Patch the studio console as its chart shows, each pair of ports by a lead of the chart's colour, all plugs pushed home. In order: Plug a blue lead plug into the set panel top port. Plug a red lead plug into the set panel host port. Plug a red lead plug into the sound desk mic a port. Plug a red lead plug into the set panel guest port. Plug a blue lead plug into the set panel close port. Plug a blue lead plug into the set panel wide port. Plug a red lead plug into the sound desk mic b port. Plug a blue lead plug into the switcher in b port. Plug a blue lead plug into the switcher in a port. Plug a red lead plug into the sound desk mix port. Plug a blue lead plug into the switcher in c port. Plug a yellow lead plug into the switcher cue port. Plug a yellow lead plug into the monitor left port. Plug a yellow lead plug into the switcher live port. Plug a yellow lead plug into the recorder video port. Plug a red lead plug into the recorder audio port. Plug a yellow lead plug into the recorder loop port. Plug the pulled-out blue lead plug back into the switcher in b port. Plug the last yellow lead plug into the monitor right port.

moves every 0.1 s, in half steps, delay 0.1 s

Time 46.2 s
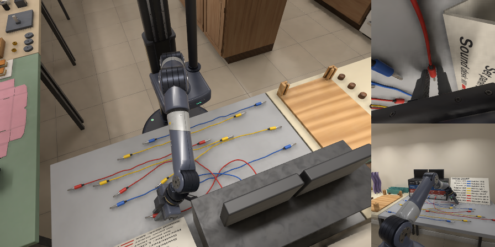C555 R455722305448582476531492405013e477640397

hold
hold
R503484505500488500500
R507468510500478500500
R513458513500470500500
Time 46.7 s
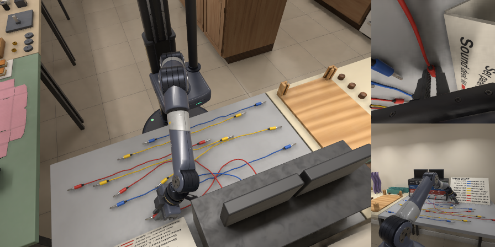C555 R455720305449582473537492407012e476636400

R522464516503464501500
R530468520503462501500
R539470523501462502500
R541472524501462502500
R544478525503462501500
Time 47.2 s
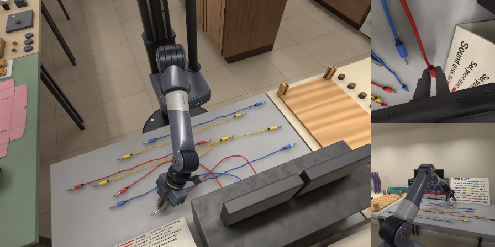C555 R462712310459581460563494422012e476625408

R547482526502464499500
R549484527500462500500
R547488526501462502500
R548492525501462502500
R550496524503462501500
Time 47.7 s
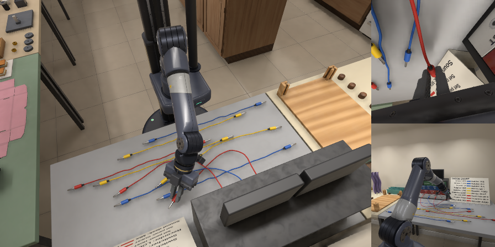C555 R475708316474582448586495450012e477616419

R552498523503462501500
R551500521501462502500
R550504519501464502500
R549506518500464500500
R550512515500462500500
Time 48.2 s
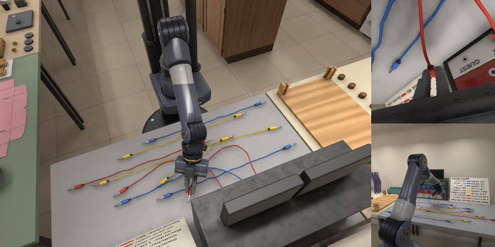C555 R490708323494582443599498487012e479611425

R542516508499460503500
R536518504499462503500
R529520499501462502500
R521520494501464502500
R514518493498472501500
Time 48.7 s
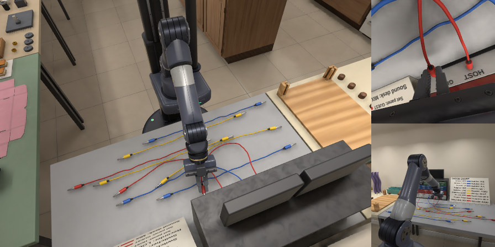C555 R501713324513582445597499523012e479613422

R508512494498480501500
R503506496
R500500500500496500500
hold
hold
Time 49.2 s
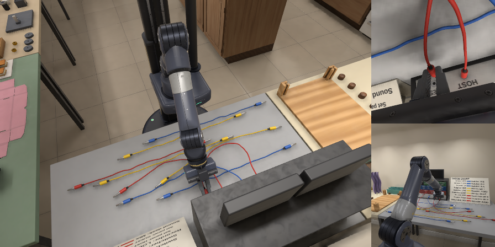C555 R503716323520582446594500535012e478615420

R494498492
R490498485
R491498482
R495498482
R500498482
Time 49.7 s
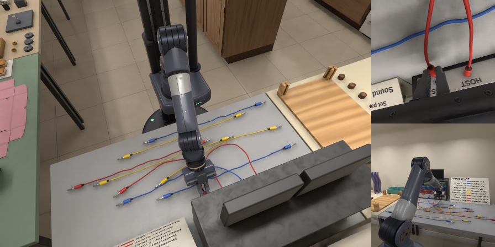C555 R501715319520582446594500535012e478616418

R503498483
R505498484
R506498481
R507498479
R507498479
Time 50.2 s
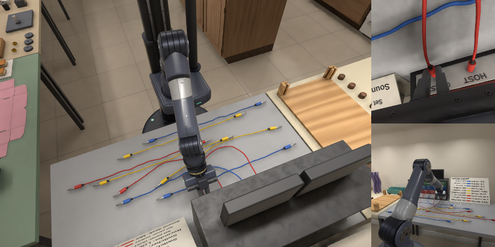C555 R502715314520582446594500535012e478619414

R509498478
R509498478
R509498478
R506498481
hold
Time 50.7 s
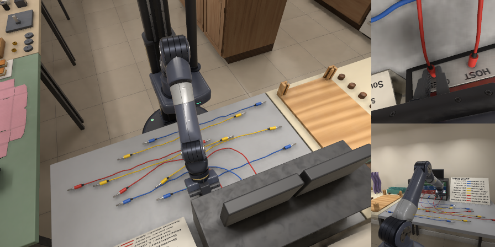C555 R504715310519583447594500535012e479622412

hold
R502498495
R500498500497500499514
R501498502
hold
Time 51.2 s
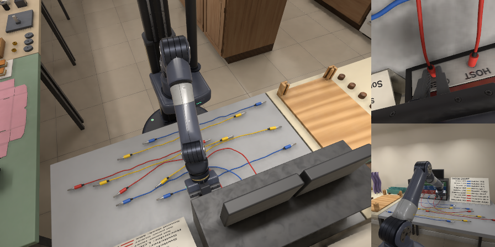C555 R504715310520582447594500535022e479622412

hold
R500492504
R504468516497494499500
R514440531500484500500
R530430545500474500500
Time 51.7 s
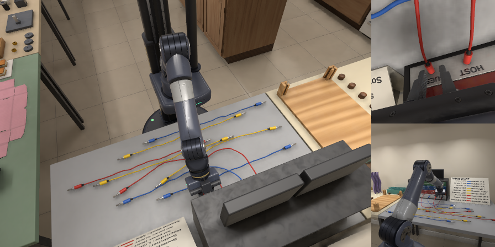C555 R505709313523582447592500540026e479618417

R547436553500466500500
R562446556500462500500
R569458557500462500500
R577468560500462500500
R580476560502462499500
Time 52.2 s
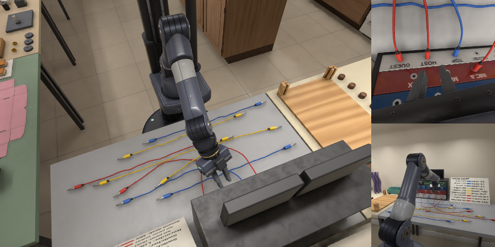C555 R522695328539582458573501568026e480610427

R584482560502460499500
R586488560500460500500
R585492558500462500500
R583498557502462499500
R583502557501462497500
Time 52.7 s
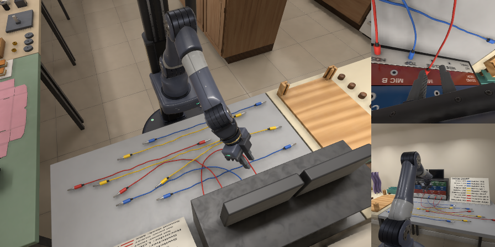C555 R546693345551582475543500590026e486609431

R584506556499462498500
R583510554500462500500
R586516555500460500500
R585520553500462500500
R582526551502462499500
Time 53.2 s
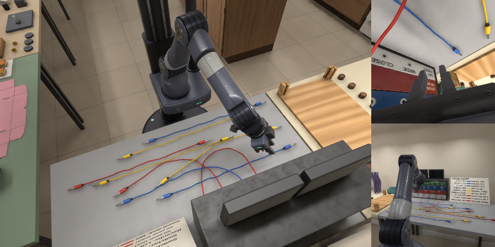C555 R570697360557582495508500600026e496613429

R576532549501462497500
R571540547499462498500
R561548541500462500500
R544550529500464500500
R524540517499472498500
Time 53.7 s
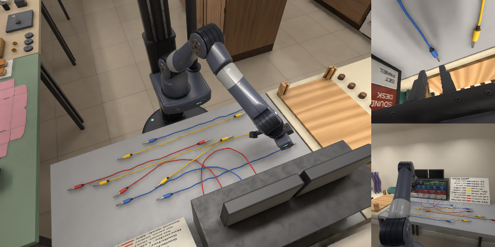C555 R588709371554582516472500596026e508624423

R512526510499482498500
R503510505500490500500
hold
hold
hold
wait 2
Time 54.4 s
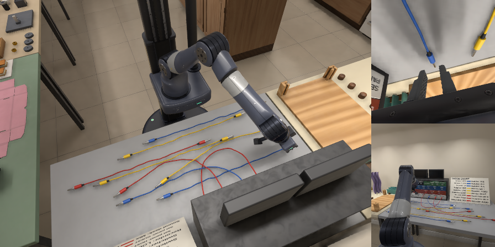C555 R590712373553582521463500593026e511627421

R497498499
hold
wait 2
R500518504
R504536507
R507538505
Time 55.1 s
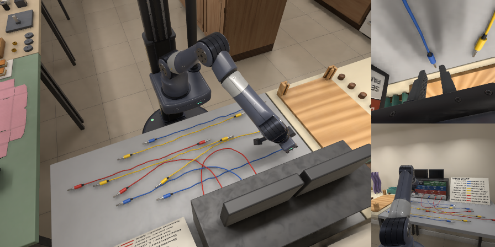C555 R590716373553582521463500593026e512629420

R506530504
R504520503
R502512504
R499506503
hold
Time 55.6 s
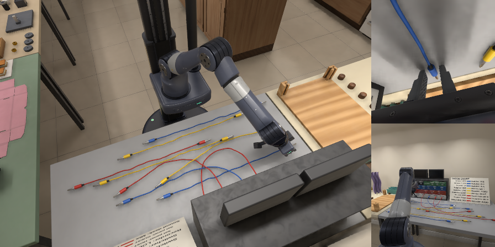C555 R591722374553582521463500593026e513631419

hold
R498496501500500500473
hold
R498498501
hold
hold
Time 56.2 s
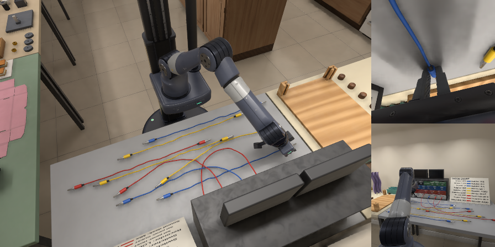C555 R591722374553582521463500593013e513631419

hold
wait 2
R495480498499512498500
R489460496499524498500
R484450495500530500500
R479452490501534502500
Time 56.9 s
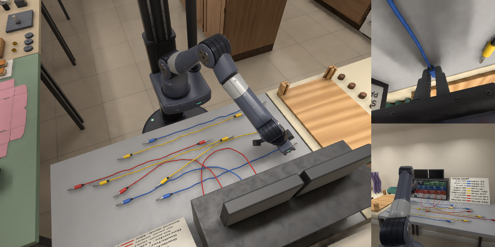C555 R590717373556582514475500597012e510625423

R472454485500536500500
R466452481500538500500
R462452479500538500500
R460456478500536500500
R456460475500538500500
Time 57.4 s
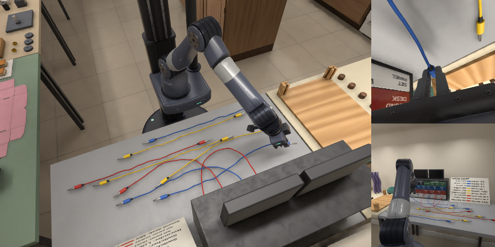C555 R582704368557582495509500600012e502615431

R454464472500538500500
R452470468500538500500
R452478466500536500500
R448486464500538500500
R450496463500538500500
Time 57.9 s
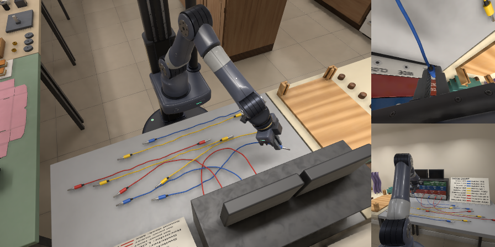C555 R571697360552582477541500591012e496610435

R456510462500536500500
R459522463500538500500
R467534465498538501500
R476540470498538501500
R486544476500538500500
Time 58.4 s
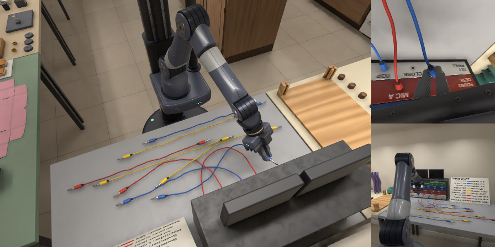C555 R559702348539582458573500569012e496611433

R490542480500538500500
R492540484500538500500
R496536488500536500500
R498526492500528500500
R497516495499520498500
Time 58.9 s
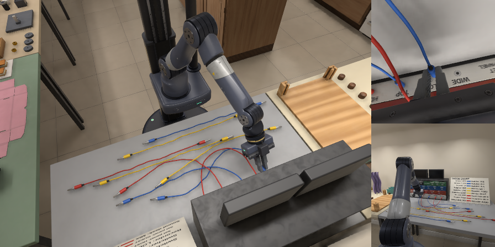C555 R558714343523582448591500541012e503616429

R499506498
hold
hold
hold
hold
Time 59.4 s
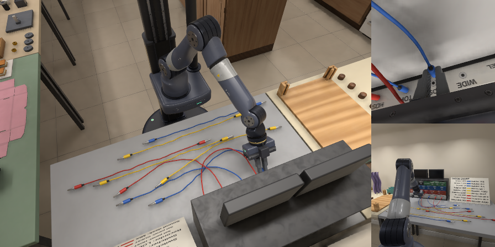C555 R558715343520582446594500535012e504617429

hold
R490498494
R486498485
R487498482
R492498484
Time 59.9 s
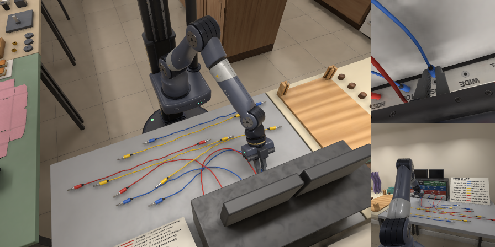C555 R556715341520582446594500535012e503617427

R497498486
R504498485
R504498482
R505498479
R505498479
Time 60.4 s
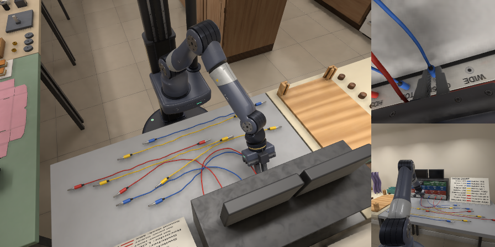C555 R557715336520582446594500535012e504620425

R505498479500502500500
R506498477
R506498477
R506498477
R504498482
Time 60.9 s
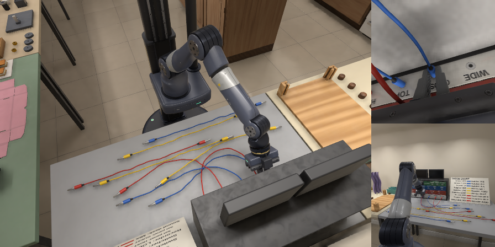C555 R558715332520583447594500535012e505622422

R503498487
hold
hold
R499498494
R497498499497500499515
R498498501497500499514
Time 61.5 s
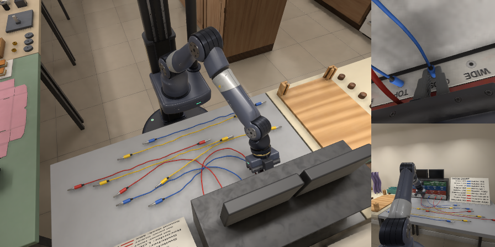C555 R559715331520582447594500535017e505623422

hold
R499498503
R497492504
R496466515500492500500
R496436527500484500500
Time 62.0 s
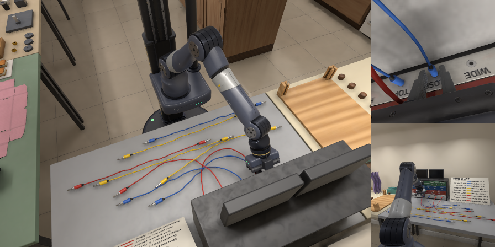C555 R559713332521582447593500537026e504621423

R496420540500476500500
R499420552500468500500
R502430566500464500500
R505442580500464500500
R508458590500464500500
